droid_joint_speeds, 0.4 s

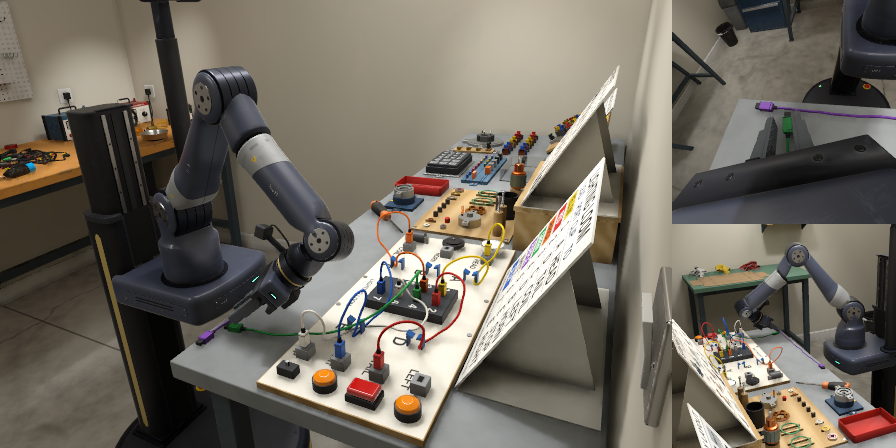R joints 16 47 80 -29 97 -29, 376 -200 41, -72 -30 -62, -38 93 -1, 23. Torso joints 440. Base. Camera 924 -781 511, -46 81 -37, 88 48 -6

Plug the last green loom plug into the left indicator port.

[0.15, 0.13, -0.14, 0.25, 0.08, 0.20, 0.79, 0.000, 0.000, 0.000, 0.000]
